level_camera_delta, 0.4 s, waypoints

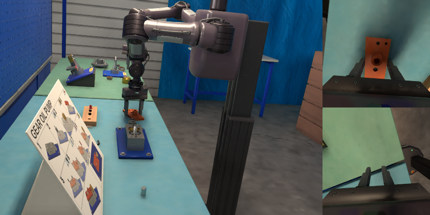R -133 340 1749, 0 100 0, 99 0 -14, 29. L -81 489 1407, 0 100 0, -89 0 -45, 61. Base. Camera 1343, 3 30 95, 99 -11 0

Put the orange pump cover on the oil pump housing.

R500500500500500500500 L500496499500500500489 B500500500
